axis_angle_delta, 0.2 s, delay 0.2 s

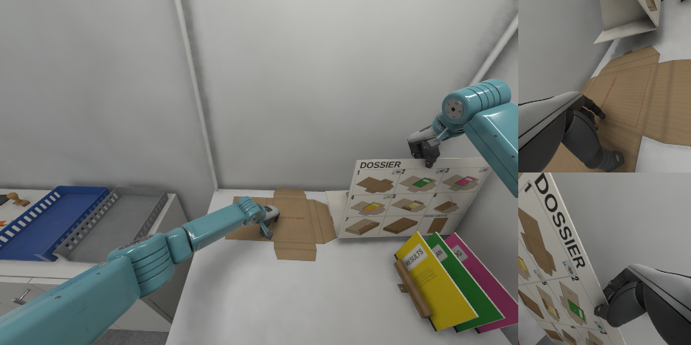R 557 -487 1175, -15 -46 -87, 97 9 -22, 0, tips 14 37 123, 20 49 124, 2 49 123. L 544 -39 865, 0 -1 -100, -80 60 -1, 44, tips 14 -8 123, 16 -89 124, 6 -43 74. Base. Camera 118 0 1498, 77 1 -64, 1 -100 0

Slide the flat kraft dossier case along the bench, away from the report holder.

right position: 0.0 0.1 0.1; rotation: 0.05 0.53 0.85 0.1; thumb: 0.3 3.3 -1.7; index: -0.1 -2.3 -1.4; middle: 0.3 -1.0 -0.6
left position: -2.9 3.9 -0.6; rotation: -0.07 -0.15 0.99 1.2; gripper: 4.9; thumb: -0.2 0.4 0.0; index: 0.0 0.0 0.0; middle: 0.0 0.0 0.0
base: 0.0 0.0 0.0
